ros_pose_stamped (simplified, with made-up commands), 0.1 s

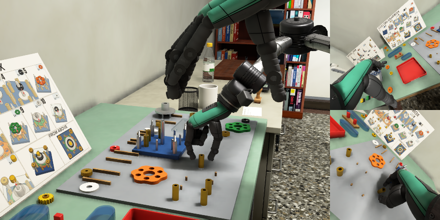R 496 -129 40, 0 0 -100, 99 11 0, 16, tips 15 25 125, 15 69 126, 7 44 74, -10 40 66, -22 39 59. L 423 292 307, 0 0 -100, -100 0 0, 96, tips 15 12 123, 21 -106 124, 4 -106 125, -13 -107 122, -28 -104 102. Base. Camera 401 732 408, 21 -94 -28, -98 -22 1
right_pose: {position: {x: 0.4964, y: -0.1290, z: 0.0403}, orientation: {x: 0.668, y: 0.744, z: 0.002, w: 0.001}}
right_gripper: {position: 0.0156}
right_thumb: {thumb_x: 0.0150, thumb_y: 0.0254, thumb_z: 0.1246}
right_index: {index_x: 0.0150, index_y: 0.0685, index_z: 0.1259}
right_middle: {middle_x: 0.0066, middle_y: 0.0435, middle_z: 0.0737}
right_ring: {ring_x: -0.0101, ring_y: 0.0401, ring_z: 0.0659}
right_little: {little_x: -0.0215, little_y: 0.0390, little_z: 0.0595}
left_pose: {position: {x: 0.4229, y: 0.2923, z: 0.3070}, orientation: {x: -0.707, y: 0.707, z: 0.000, w: 0.000}}
left_gripper: {position: 0.0960}
left_thumb: {thumb_x: 0.0151, thumb_y: 0.0120, thumb_z: 0.1231}
left_index: {index_x: 0.0211, index_y: -0.1057, index_z: 0.1242}
left_middle: {middle_x: 0.0040, middle_y: -0.1062, middle_z: 0.1253}
left_ring: {ring_x: -0.0125, ring_y: -0.1069, ring_z: 0.1216}
left_little: {little_x: -0.0281, little_y: -0.1044, little_z: 0.1022}
base: {forward: 0.0000, left: 0.0000, turn_left: 0.000}

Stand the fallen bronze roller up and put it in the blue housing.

right_pose: {position: {x: 0.4966, y: -0.1289, z: 0.0389}, orientation: {x: 0.668, y: 0.744, z: 0.001, w: -0.001}}
right_gripper: {position: 0.0144}
right_thumb: {thumb_x: 0.0151, thumb_y: 0.0284, thumb_z: 0.1246}
right_index: {index_x: 0.0150, index_y: 0.0649, index_z: 0.1258}
right_middle: {middle_x: 0.0066, middle_y: 0.0437, middle_z: 0.0737}
right_ring: {ring_x: -0.0101, ring_y: 0.0403, ring_z: 0.0656}
right_little: {little_x: -0.0216, little_y: 0.0394, little_z: 0.0590}
left_pose: {position: {x: 0.4230, y: 0.2924, z: 0.3070}, orientation: {x: -0.707, y: 0.707, z: 0.000, w: 0.000}}
base: {forward: 0.0000, left: -0.0001, turn_left: 0.000}
